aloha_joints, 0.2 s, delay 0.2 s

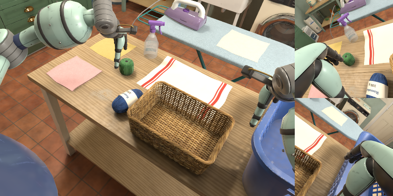R joints 96 44 -62 95 -111 97 -136, 602 -238 342, 0 0 -100, 100 0 0, 96, tips 15 -12 123, 21 106 124, 4 106 125, -13 107 122. L joints 98 43 -72 99 63 -105 75, 595 238 292, -3 -4 -100, -89 -46 4, 96, tips 15 12 123, 21 -106 124, 4 -106 125, -13 -107 122. Torso joints 338. Camera 101 -187 772, 59 35 -73, 57 -82 7
[1.704, 0.755, -1.252, 1.732, 1.105, -1.824, 1.304, 1.00, 0.015, 0.012, 0.123, 0.021, -0.106, 0.124, 0.004, -0.106, 0.125, -0.013, -0.107, 0.122, 1.684, 0.774, -1.075, 1.663, -1.945, 1.694, -2.374, 1.00, 0.015, -0.012, 0.123, 0.021, 0.106, 0.124, 0.004, 0.106, 0.125, -0.013, 0.107, 0.122, 0.338]

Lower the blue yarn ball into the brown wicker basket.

[1.638, 0.683, -1.332, 1.645, 1.033, -1.880, 1.579, 1.00, 0.015, 0.012, 0.123, 0.021, -0.106, 0.124, 0.004, -0.106, 0.125, -0.013, -0.107, 0.122, 1.682, 0.775, -1.076, 1.664, -1.946, 1.693, -2.373, 1.00, 0.015, -0.012, 0.123, 0.021, 0.106, 0.124, 0.004, 0.106, 0.125, -0.013, 0.107, 0.122, 0.339]
